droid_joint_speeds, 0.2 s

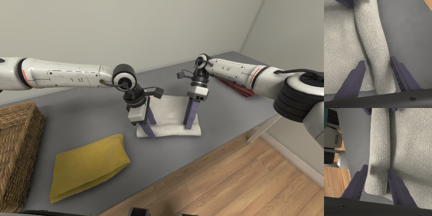R joints 89 9 -105 44 -52 102 -55, 468 -73 816, -56 17 -81, 83 6 -56, 47. L joints 98 37 -105 108 -83 65 -17, 433 77 809, 2 -24 -97, -100 -8 0, 60. Torso joints 264. Base. Head 6 46. Camera 150 8 1234, 69 7 -72, 10 -100 0

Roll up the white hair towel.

[0.05, 0.05, 0.02, 0.10, -0.02, -0.06, 0.02, 0.63, 0.00, 0.00, 0.00, 0.00, 0.00, 0.00, 0.00, 0.53, 0.000, 0.000, 0.000, 0.00, 0.00, 0.00]
